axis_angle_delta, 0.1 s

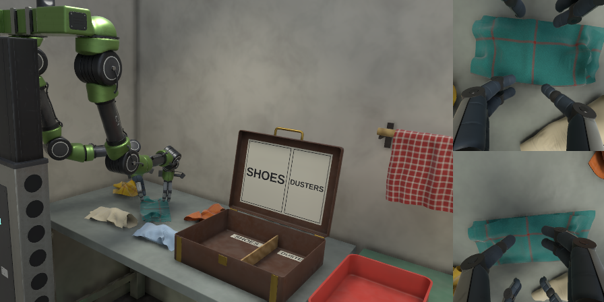R 566 -84 848, -8 3 -100, -67 -74 3, 42, tips 0 -30 145, 12 29 146, -12 28 146. L 484 -1 854, 18 -12 -98, -67 -74 -3, 41, tips 0 30 145, 12 -29 147, -12 -29 147. Base. Camera -783 -1378 1532, 80 56 -23, 58 -81 5

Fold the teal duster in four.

right position: -0.1 0.3 -2.3; rotation: 0.55 0.81 0.21 2.5; gripper: 4.2; thumb: 0.0 0.0 0.0; index: 0.0 -0.1 0.0; middle: 0.0 -0.1 0.0
left position: 0.4 -1.1 -2.6; rotation: 0.78 0.57 0.25 2.9; gripper: 4.1; thumb: 0.0 0.0 0.0; index: 0.0 0.1 0.0; middle: 0.0 0.0 0.0
base: 0.0 0.0 0.0
